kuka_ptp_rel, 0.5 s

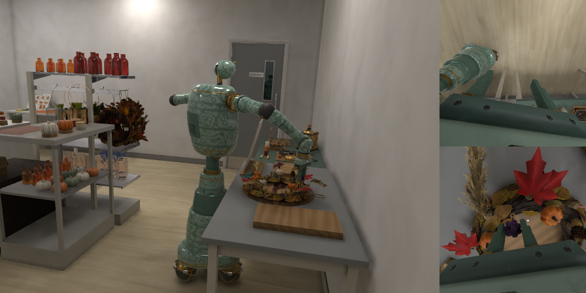R joints 90 97 -125 82 113 -62 -106, 234 -651 121, 0 0 -100, -96 -27 0, 32. L joints -67 60 81 131 135 -129 1, 195 500 324, 0 0 -100, 83 55 0, 80. Torso joints 457. Base. Camera -1073 -1949 683, 49 85 -22, 87 -49 4

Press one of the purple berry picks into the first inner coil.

R: PTP_REL {A1 -1.28, A2 -1.95, A3 -2.00, A4 -1.64, A5 1.10, A6 3.60, A7 -1.81}
R: GRIP(21.8)
